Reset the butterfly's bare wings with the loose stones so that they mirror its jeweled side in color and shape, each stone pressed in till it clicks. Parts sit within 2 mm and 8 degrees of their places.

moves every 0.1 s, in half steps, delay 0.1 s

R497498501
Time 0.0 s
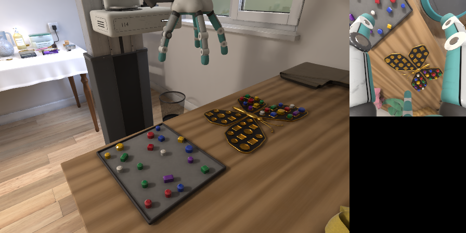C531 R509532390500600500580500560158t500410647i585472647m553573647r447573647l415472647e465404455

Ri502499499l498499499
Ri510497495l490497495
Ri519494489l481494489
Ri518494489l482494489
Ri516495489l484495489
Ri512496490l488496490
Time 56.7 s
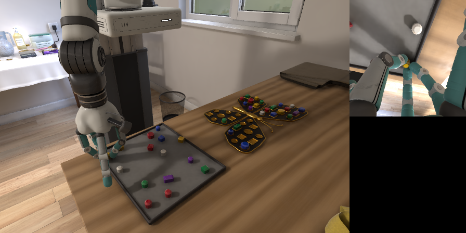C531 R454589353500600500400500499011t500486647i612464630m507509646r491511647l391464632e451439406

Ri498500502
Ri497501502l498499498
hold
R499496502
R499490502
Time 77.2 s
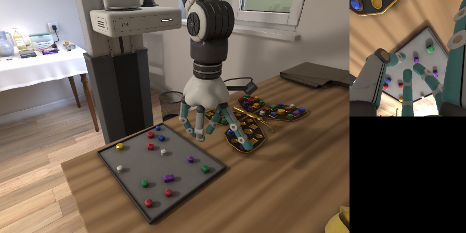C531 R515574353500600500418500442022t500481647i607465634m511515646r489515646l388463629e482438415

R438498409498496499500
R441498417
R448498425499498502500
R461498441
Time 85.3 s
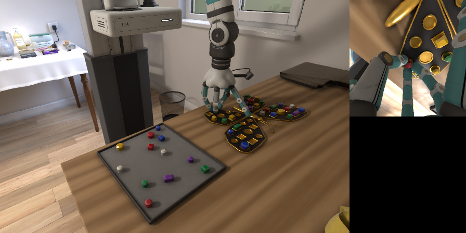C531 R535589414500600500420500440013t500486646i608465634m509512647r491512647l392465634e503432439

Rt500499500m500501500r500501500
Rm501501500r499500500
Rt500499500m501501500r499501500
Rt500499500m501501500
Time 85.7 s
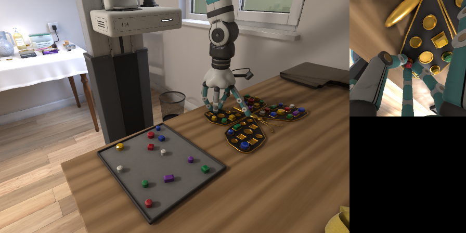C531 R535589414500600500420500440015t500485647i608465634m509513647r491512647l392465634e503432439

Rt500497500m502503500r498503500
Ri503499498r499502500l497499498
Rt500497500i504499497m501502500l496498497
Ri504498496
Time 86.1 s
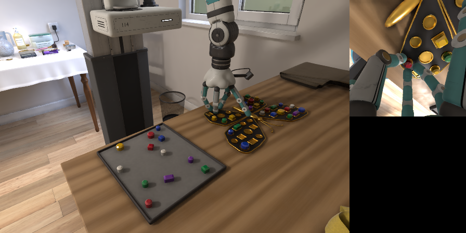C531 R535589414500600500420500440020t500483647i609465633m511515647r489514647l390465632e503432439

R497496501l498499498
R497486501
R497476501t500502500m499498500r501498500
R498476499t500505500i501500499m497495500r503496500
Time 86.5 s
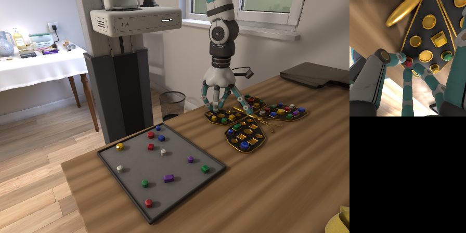C531 R535587414500600500420500440021t500481647i612463630m511515647r489514647l389464631e503431439

R500484500t500505500
Rt500505500m496495500r504495500
Rt500505500m496495500r504495500
Rt500505500m496495500r504495500
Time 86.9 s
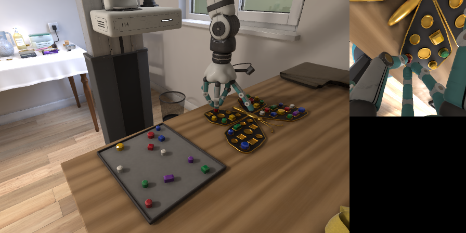C531 R536585414500600500420500440010t500487647i613463629m508510647r492510647l389464631e501429440

R497500501t500505500m495494501r505494501
R497502501t500506500m495494501r505494501
Rt500502499r505495500
R498504499t500508495i498501502m491490494r509490494l500500499
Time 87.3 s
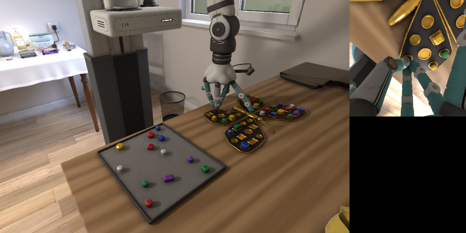C531 R536585415500600500420500440001t500493647i613463629m507506651r494506651l389464631e502430440

R498508499t500518488i494502505m485482488r515482488l502501502
R497514501t500521486m483481486r517481486l507502506
R497520501t500514492i494502505m487487491r513487491l509503507
R497526501t500507496i494502505m492494495r509494495
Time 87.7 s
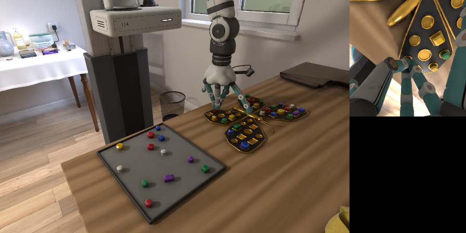C531 R536586414500600500420500440000t500494646i608465633m506502650r494502650l393465634e502430439

R499528502t500503498i494502505m495498498r506499498l506502505
R499528502t500510493i494502504m490493494r510493494l503501502
Rt500507496i495502503m493497497r507497497l500500499
Ri499500500l496499497
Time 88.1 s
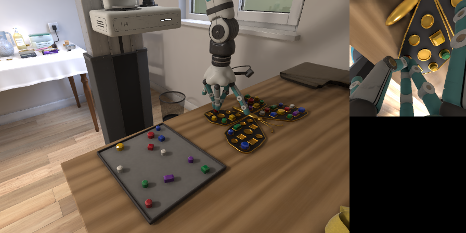C531 R535587414500600500420500440000t500491647i601467638m506501649r494500649l400468640e503431439

Rt500508496i503499498m492497497r508497497l496499497
R500524504i505498497m493497497r506497497l496499497
R500502504t500503497i506498496m497501499r503501499l496499497
R497480501t500493499i508497494m500506498r501505498l493498494
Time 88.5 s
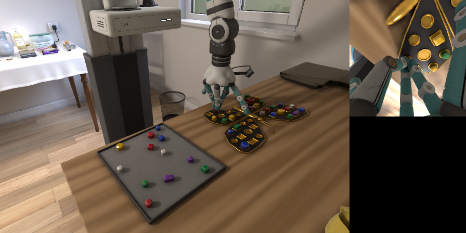C531 R535586414500600500420500440000t500491647i604466637m506501649r494501649l397466637e503431439

R481462489500498500500t500487500i508497493m507515499r493516498l491497493
R460452476t500487500m507515498r493516497
R435452460500496500500i503499497m507515500r493515499
R418460448500496500500t500497500i504499496m504508499r496508500
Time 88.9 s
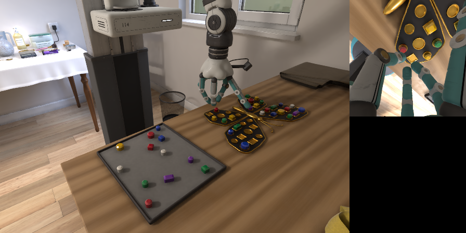C531 R530579411500600500421500439020t500479647i610464632m511512648r490513647l388464630e497426440

R410474441500496500500i503499498
R408488437500496500500i504499496
R408496437500496500500i502499498
R407498439499496502500i501500499
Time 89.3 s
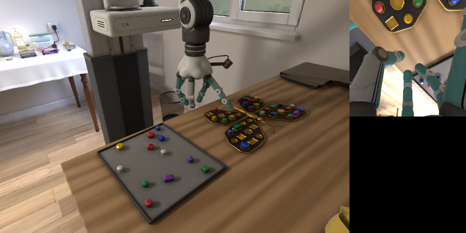C531 R511574398500600500423501436028t500478647i612463630m513518647r487518647l387463629e484421435

R407500439499496502500
R407500439498496499500
R414500442498496499500
R423498451499496502500
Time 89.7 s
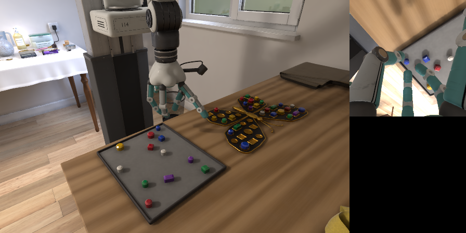C531 R491574384501600500425501434029t500478647i612464629m513518647r487518647l387463629e473421427

R440498463499496502500
R458498472499496502500
R478500486
hold
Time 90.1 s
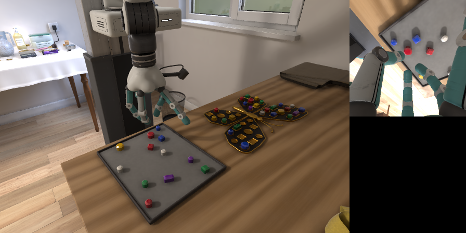C531 R480574376500600500427500432029t500478647i613464629m513518647r487518647l387463629e465422423

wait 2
R499498502
hold
R499498502
hold
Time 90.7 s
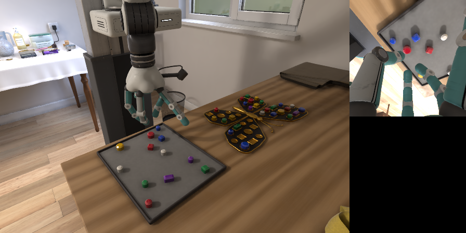C531 R480574376500600500427500432029t500478647i613464629m513518647r487518647l387463629e465422423

hold
R500530504
R500558504
R501562503
R499550502
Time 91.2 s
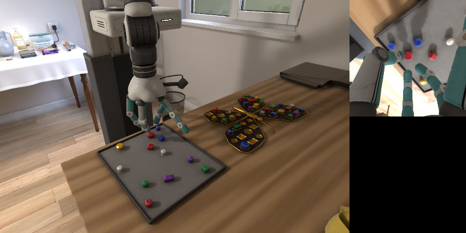C531 R480582377500600500427500432029t500478647i613464629m513518647r487518647l387463629e467426419

R497534501
R497518501
R499506502
R499502502
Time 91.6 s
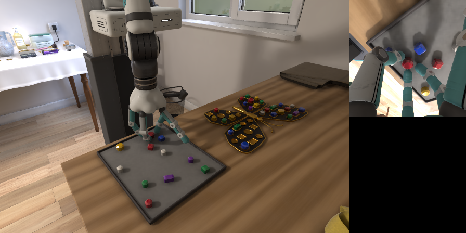C531 R480589377500600500427500432029t500478647i613464629m513518647r487518647l387463629e468432414

hold
Rt500502500m498498500r501498500
Rt500505500m496496500r503495500
Rt500505500
Rt500505500m497495500r504495500
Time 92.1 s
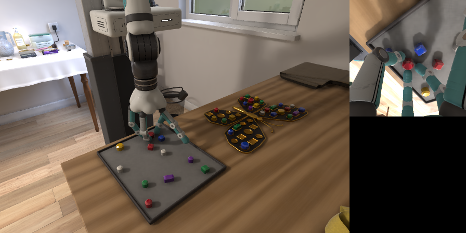C531 R480589377500600500427500432025t500479647i613464629m512517647r488516647l387463629e468432414

Rt500505500m497495500r504495500
Rt500502499m499498499r502498499
Rt500502498i498500502r502498498l502500501
Ri497501503l502501502
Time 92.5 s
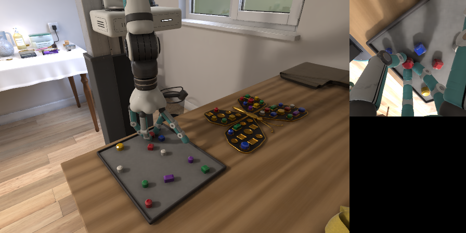C531 R480589377500600500427500432018t500482648i613464629m510514648r490513648l387463629e468432414

Ri496501503r501498498l503501503
Ri498501501m498499499l503501503
Ri499501501
Ri499500501l501500500
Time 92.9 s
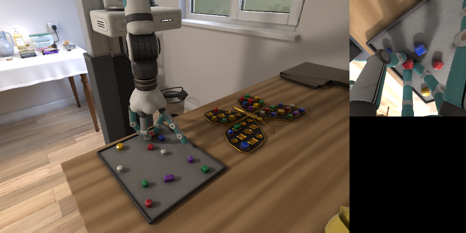C531 R480589377500600500427500432019t500482647i609465632m510514647r490513647l390464632e468432414

R499490502
R499482502m499498499l501500500
R499478502
R502476501
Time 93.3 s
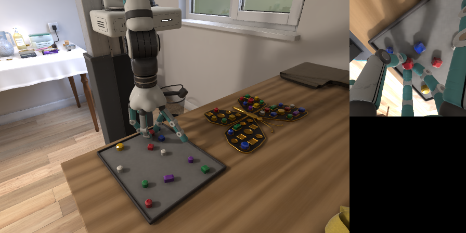C531 R480587377500600500427500432019t500482647i608465633m510514647r490513647l392465633e468431415

R521472512
R544470524
R568472534
R584476544
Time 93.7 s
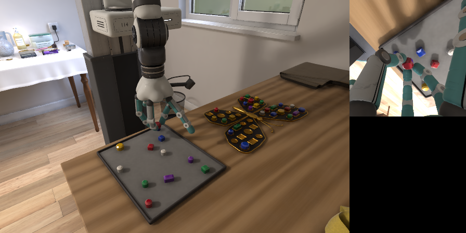C531 R487581380500600500427500432019t500482647i608465634m510514647r490513647l392465633e470427419

R593486548
R593494548
R593498548
R592498549
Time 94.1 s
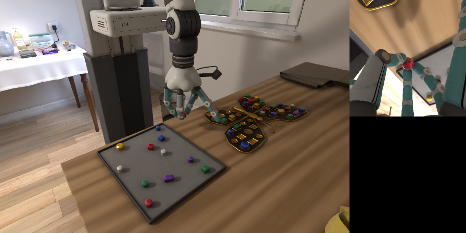C531 R507579390499600500427499432019t500482647i608465634m510514647r490513647l392465633e481425427

R592502549
R591506547
R584512544
R571518538
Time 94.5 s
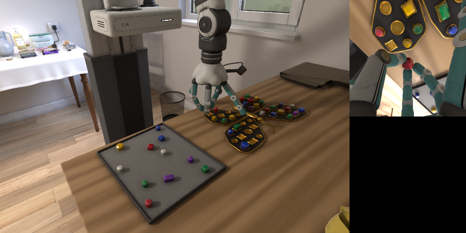C531 R527580400499600500427499432019t500482647i608465634m510514647r490513647l392465633e493427434

R553520528
R536518518
R516510509
hold
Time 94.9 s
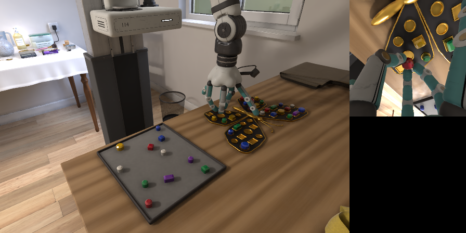C531 R538585406499600500427499432019t500482647i608465634m510514647r490513647l392465633e501431436

hold
hold
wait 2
R496498498
hold
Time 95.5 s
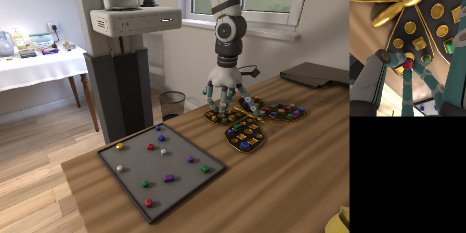C531 R538585406500600500427500432019t500482647i608465634m510514647r490513647l392465633e501432436

hold
hold
R497508501
R497518503
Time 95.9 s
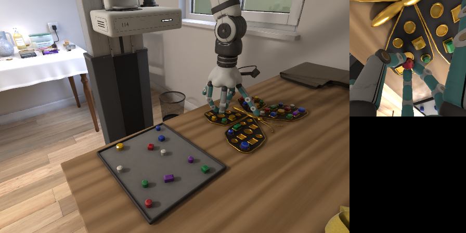C531 R538585406500600500427500432019t500482647i608465634m510514647r490513647l392465633e501432436

R497518501
R497512501
R497506501
R497504501
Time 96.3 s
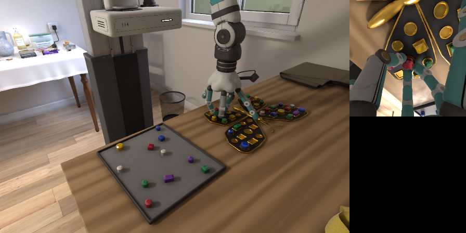C531 R538589406500600500427500432019t500482647i608465634m510514647r490513647l392465633e503434435

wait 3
Rt500501500r501500500
Rt500501500m500499500r500499500
Rt500499500m500501500r500501500
Rm501501500r499501500
